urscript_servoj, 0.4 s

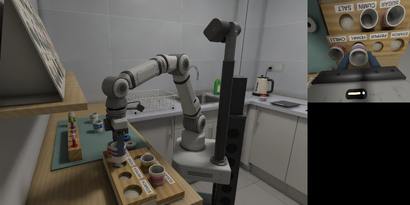R joints -61 25 81 0 74 23, 335 501 116, 0 0 -100, -62 79 0, 53. Torso joints 340. Base. Camera 84 1053 435, 20 -95 -24, -98 -21 0
servoj([-1.0681, 0.4413, 1.4106, 0.0010, 1.2878, 0.4030])
rq_move(132)
set_torso([0.340])
set_base([0.000, 0.000, 0.0000])

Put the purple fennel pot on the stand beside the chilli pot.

servoj([-1.0690, 0.4409, 1.4228, 0.0016, 1.2744, 0.4033])
rq_move(155)
